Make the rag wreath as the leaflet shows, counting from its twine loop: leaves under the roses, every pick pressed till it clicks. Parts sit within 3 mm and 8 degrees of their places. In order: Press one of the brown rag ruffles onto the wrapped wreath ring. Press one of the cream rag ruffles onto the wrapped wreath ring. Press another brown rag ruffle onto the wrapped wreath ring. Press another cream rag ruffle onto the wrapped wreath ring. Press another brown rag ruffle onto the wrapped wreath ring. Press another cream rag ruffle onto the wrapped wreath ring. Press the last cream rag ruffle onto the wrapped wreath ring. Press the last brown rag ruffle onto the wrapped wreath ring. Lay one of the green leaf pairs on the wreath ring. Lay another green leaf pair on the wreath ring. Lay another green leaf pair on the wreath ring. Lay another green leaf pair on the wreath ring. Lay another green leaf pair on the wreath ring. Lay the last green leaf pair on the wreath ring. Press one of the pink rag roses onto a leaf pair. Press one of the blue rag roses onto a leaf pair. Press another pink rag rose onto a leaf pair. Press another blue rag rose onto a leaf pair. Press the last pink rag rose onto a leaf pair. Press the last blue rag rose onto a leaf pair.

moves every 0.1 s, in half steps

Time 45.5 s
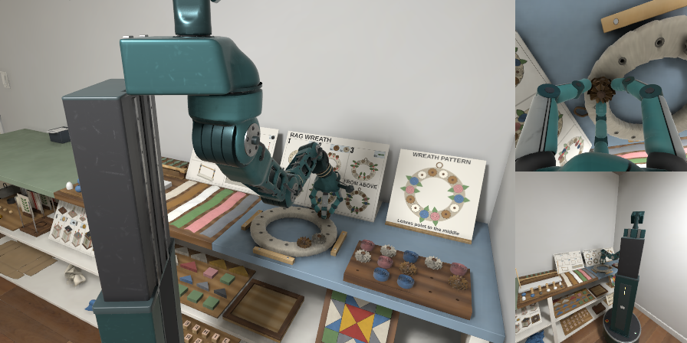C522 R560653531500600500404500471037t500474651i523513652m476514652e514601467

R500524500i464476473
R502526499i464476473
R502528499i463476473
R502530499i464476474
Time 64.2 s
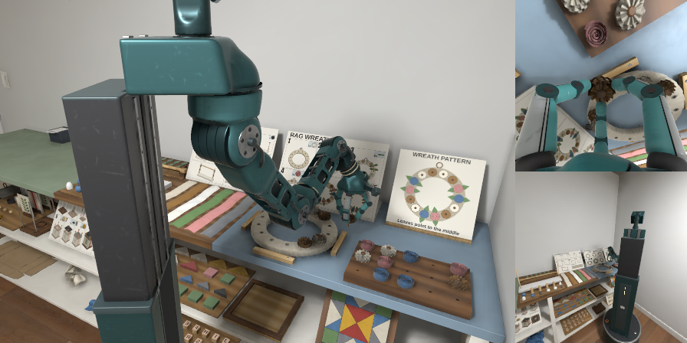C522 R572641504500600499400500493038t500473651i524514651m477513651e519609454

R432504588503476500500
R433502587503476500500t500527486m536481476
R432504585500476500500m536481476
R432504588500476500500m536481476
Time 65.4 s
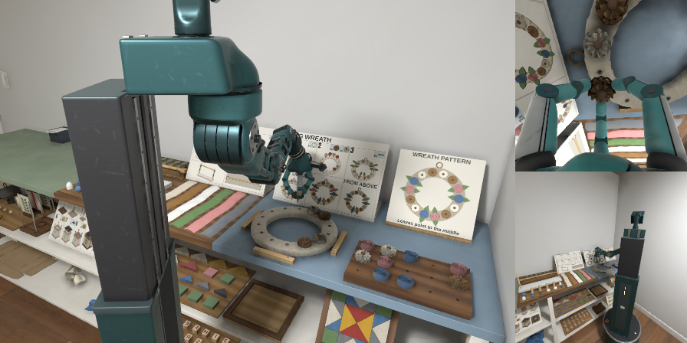C522 R537643550500600499412499452038t500473651i524514651m477513651e505589478

R502498499503500500500m536482476
Rm536482476
Ri463480474m536482476
Ri463480474m536482476
Ri463480474m536482476
Ri463480474m536482475
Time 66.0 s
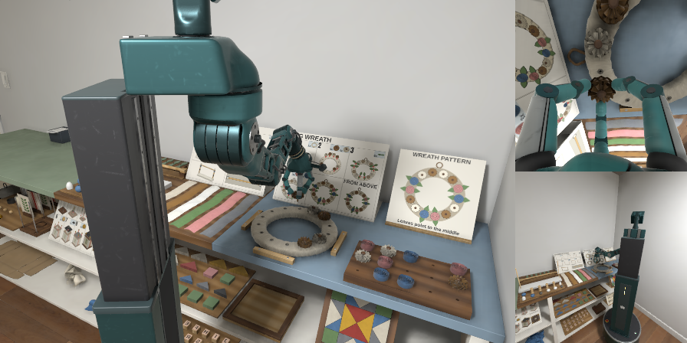C522 R537643550500600500412500452038t500473651i524514651m477513651e505590478

R502502499i463480474m536482475
R506514498i463480474m536482476
R510528497i463480474m536482476
R510532497499500498500i463480474m536482476
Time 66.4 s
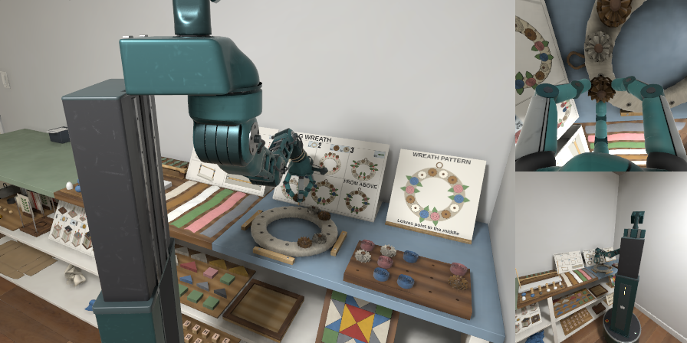C522 R539647549500600500412500452038t500473651i524514651m477513651e505590478

R509532498i463480474m536482476
R504530499i463480474m537482476
R502526499i463480474m537482476
R500514500i463480474m537482475
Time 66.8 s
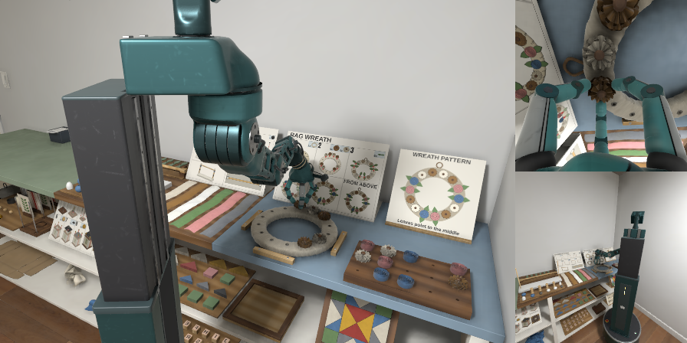C522 R540653549500600499412500452038t500473651i524514651m477513651e506590478

R500504500i463480474m537483475
Ri463480474m537483475
Ri463480474m537483476
R500502500i463480474m537483476
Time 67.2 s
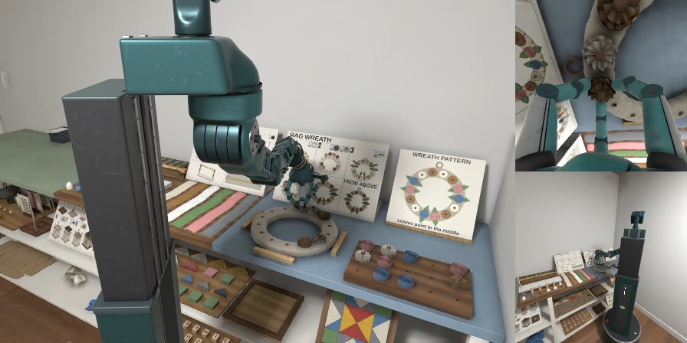C522 R540653549500600500412500452038t500473651i524514651m477513651e506590478

R500514500i463480474m537483476
R500524500i463480474m537483475
R500526500i463480474m537483475
R499528498i463480474m537483476
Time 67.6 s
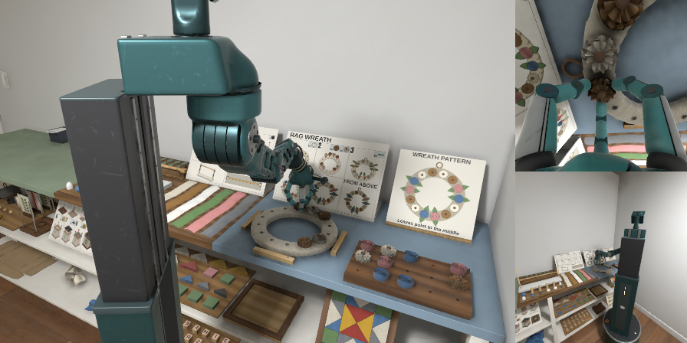C522 R540655549501600500412501452037t500473650i524514651m477513650e506588479

R500530500i463480475m537483476
R500532500
hold
R500528500
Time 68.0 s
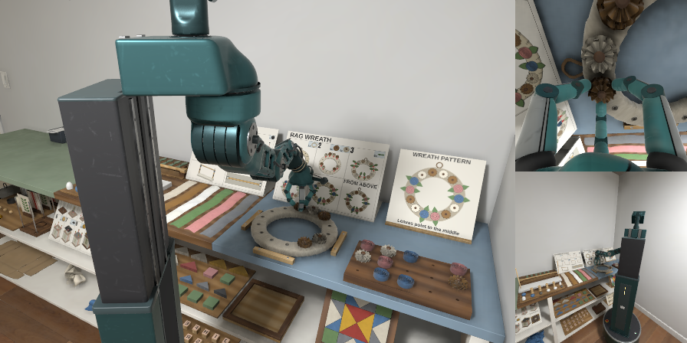C522 R540655549501600500412501452037t500473650i524514650m477513650e506587479

R500518500
R500508500
R500496500
R500488500
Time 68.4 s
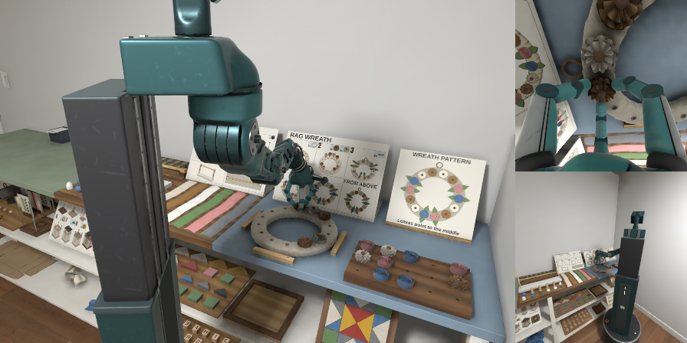C522 R540655549500600499412500452037t500473650i524514651m477513651e506590478

R500486500
hold
hold
hold
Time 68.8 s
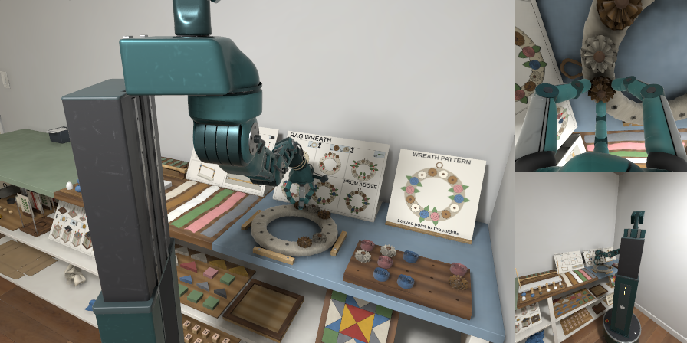C522 R540653549500600500412500452037t500473650i524514651m477513651e506590478

hold
R500508500t500515494i480488490m519489490
R500516500t500499500i499500500m501500500
R499512498i501500500m499500500
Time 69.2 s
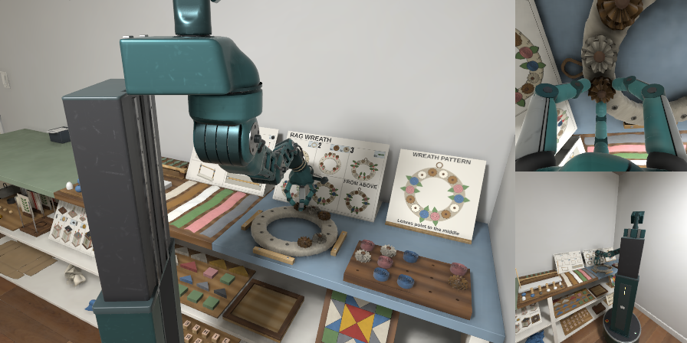C522 R540655550500600500412500452040t500472651i525515651m476514651e506589478

R499502498t500499500i501500500m499500500
R500488497t500499500i501501500m499501500
R502470499500502500500t500499500
R504454495500514500500
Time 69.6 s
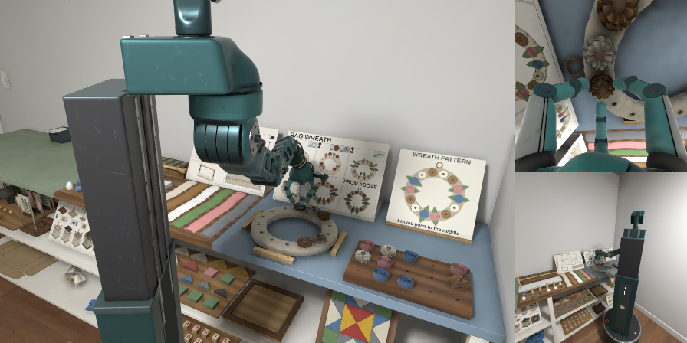C522 R540651549500600500411500454044t500470651i526515651m474515651e506590478

R509452485500524500500t500498500i502501500m498501500
R529466465500530500500t500497501i503502501m497502501
R550486446500534500500t500497501m496502501
R561498435498536501500t500497501
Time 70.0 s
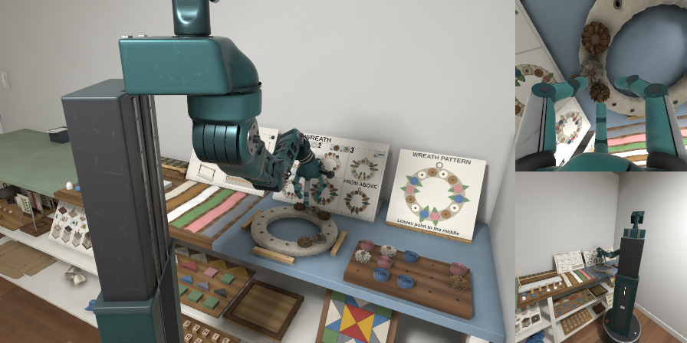C522 R547645541500600500403500476050t500467652i529517652m471517652e508593475

R561500432498538501500
R560502431500538500500
R559504432499538498500
R559502432499538498500
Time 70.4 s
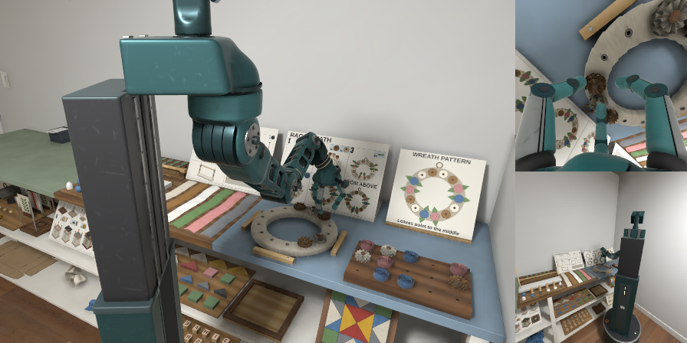C522 R560645526500600500400500504052t500466652i529517652m470517652e513599469

R560502433498538501500
R560502433498538501500
R560502433499538498500
R559502432499538498500
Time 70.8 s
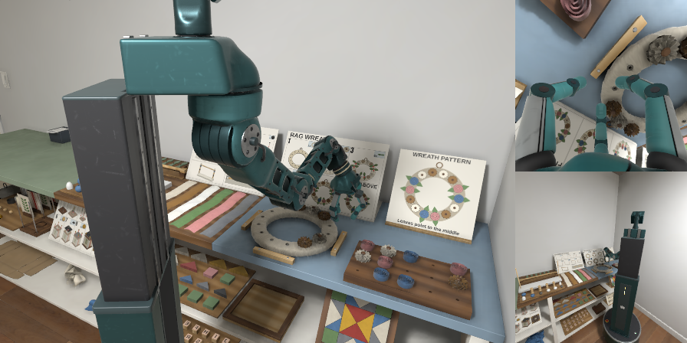C522 R573646511500600500405500533052t500466652i529517652m470517652e520601463

R559502432498538501500
R560502433500538500500
R560502433500538500500
R560502431500540500500
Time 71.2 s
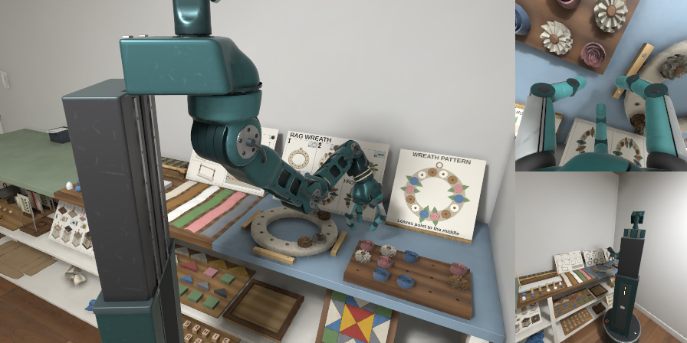C522 R586646496500600500419500558052t500466652i529517652m470517652e528600458

R561502432499538498500
R558502435497538500500
R553500438500536500500
R544502449500528500500
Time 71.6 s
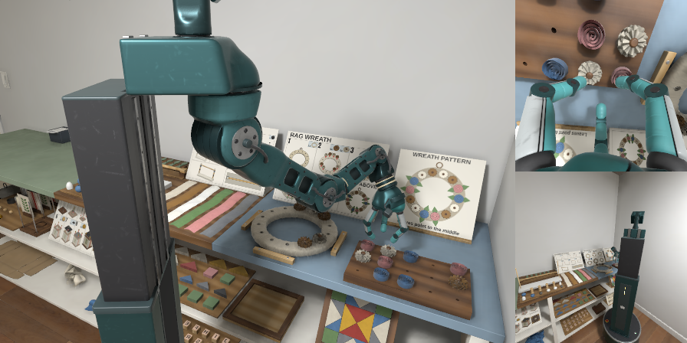C522 R598647482500600500438500578052t500466652i529517652m470517652e537596454

R532502463500520500500
R517500482499510498500
hold
hold
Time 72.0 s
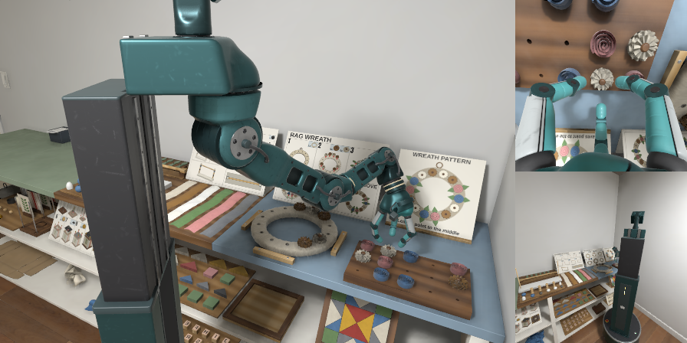C522 R601647479500600500443500582052t500466652i529517652m470517652e540594452

R498500501500500500500
hold
hold
R499516498
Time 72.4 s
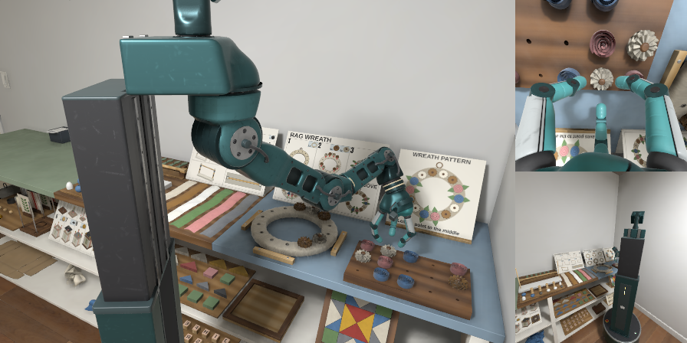C522 R601647479500600500443500582052t500466652i529517652m470517652e540594452

R497534500501500502500
R496542501
R498538501
R500524500
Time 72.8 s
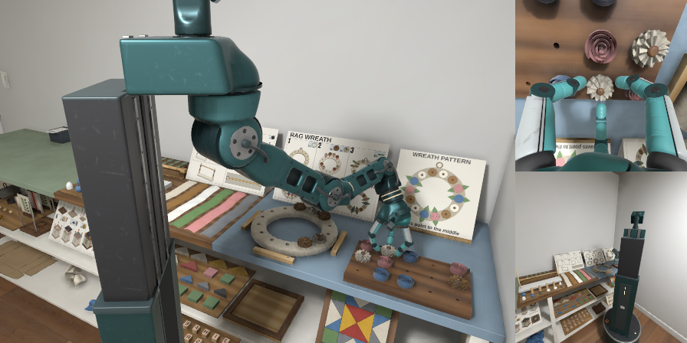C522 R601655479499600500443500582052t500466652i529517652m470517652e540595452

R500508500
hold
hold
R500500500t500502500i498499500m501499500
R500502500t500508500i496498500m506496500
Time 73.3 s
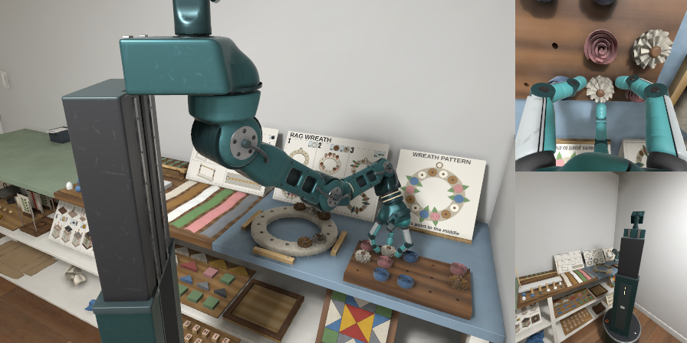C522 R601656479500600500443500582051t500466652i529517652m470517652e540595452

Rt500510500m508495500
R500502500t500504500i496498500m503498500
Rt500499500i496498500m499501500
R500496500t500502500i499500500m501499500
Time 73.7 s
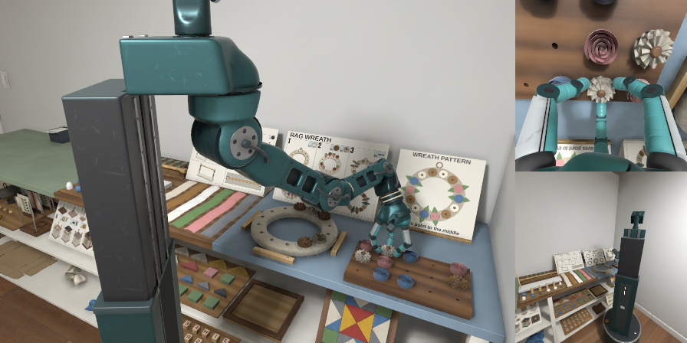C522 R601656479500600500443500582043t500470653i525515653m473515653e540595452

R500482500t500515495i486492494m517490493
R500464500t500527488i472484483m532482482
R500446500500492500500t500530485i467481479m535480478
R498434501500480500500t500524489i473485485m529483484
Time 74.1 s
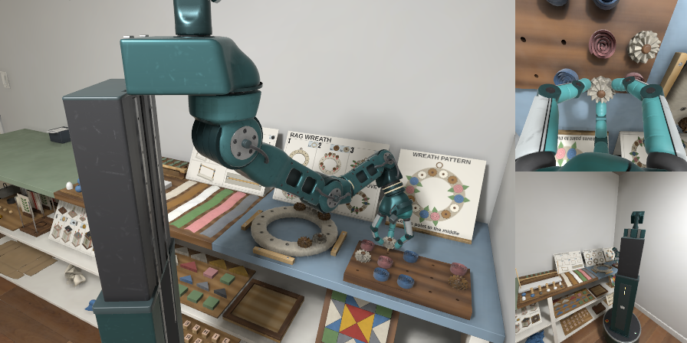C522 R601647479500600500440500580038t500473652i523514651m476514652e539595452

R491446507500472500500
R479464516498466501500
R463478534498462501500t500527486i470483482m532481480
R447486549500462500500t500524489i474485486m528483484
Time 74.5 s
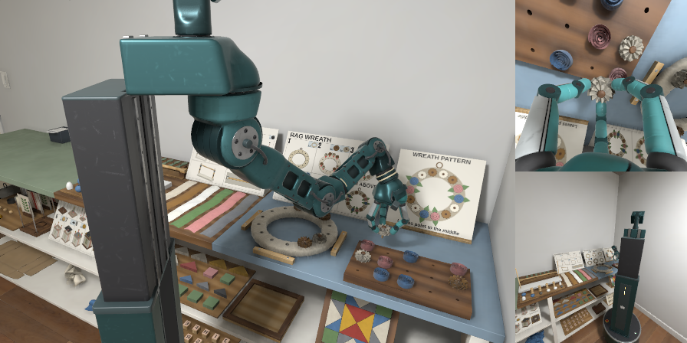C522 R595639484499600500421500561038t500473652i524514651m476514652e535599452

R434494561500466500500m528483484
R427500566500468500500m528483484
R429502565500466500500
R431504561500462500500
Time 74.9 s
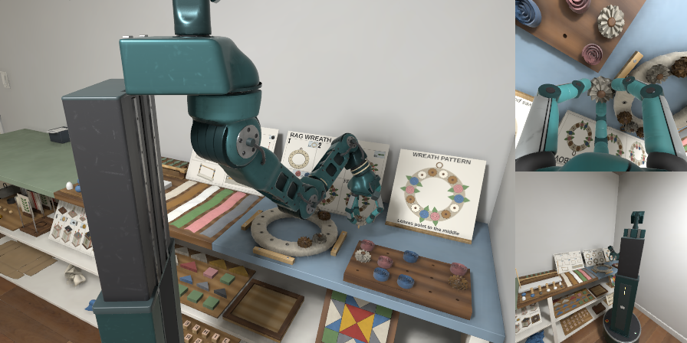C522 R580639498500600499408500539038t500473652i524514651m476514652e526603456

R434502561501462502500
R435504560501462502500
R435504560501464502500
R433504560500464500500
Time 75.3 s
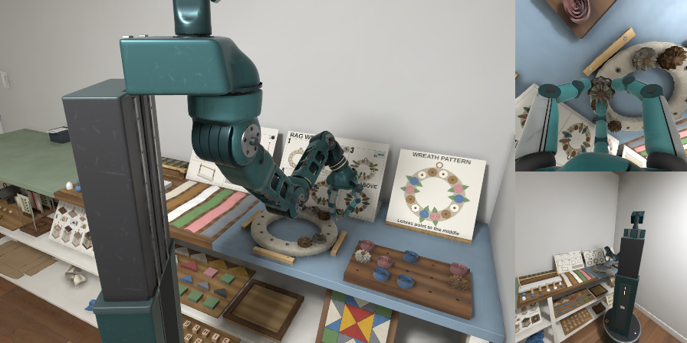C522 R565640512500600500401500512038t500473652i524514651m476514652e518605460

R433502560500462500500m528482484
R434502561503462500500m528482484
R435502560503464500500m528482484
R434502559500464500500m528482484
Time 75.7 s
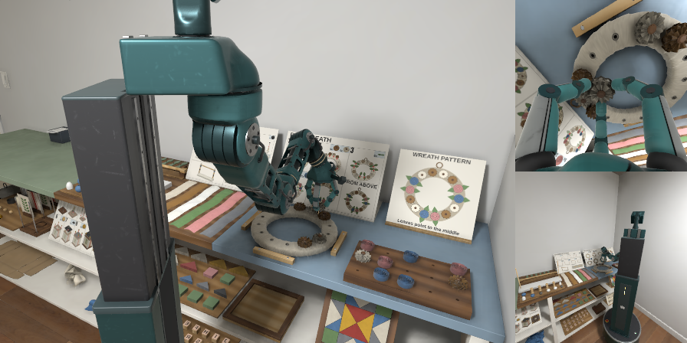C522 R551641525500600500401500484038t500473652i524514651m476514652e510605464

R435504560500462500500m528482484
R435504560501462502500m528482484
R434504559501462502500t500526487i472484484m530481482
R434502561503462500500t500525488i473484485m529482483
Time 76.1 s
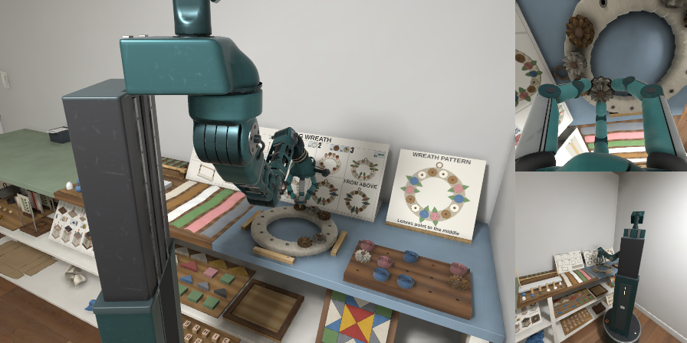C522 R537642538500600499410500456038t500473652i524514651m476514652e504602469

R437502559503464500500t500524489i474485486m528482484
R440502554500468500500m528482484
R450502544500474500500t500527486i471483482m531480480
R466500531501480502500t500530484i467481479m534478476
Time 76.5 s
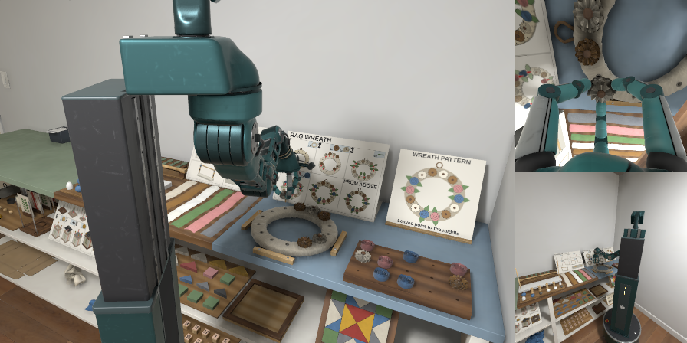C522 R525642549500600499422499437038t500473652i524514651m476514652e499597474

R484500515501490502500t500529485i468481480m534478478
Rt500524489i474485486m527482484
Rm527482484
Rm527482484
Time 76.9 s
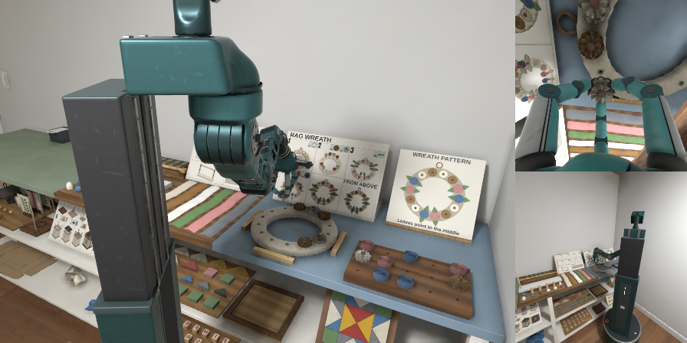C522 R524642550500600500424499435038t500473652i524514651m476514652e498596475

R500500500m528481484
Rm527481484
Rm527481484
Rm527481484
R502502499m527481484
R506514498m527481484
R510528497502498499500m527481484
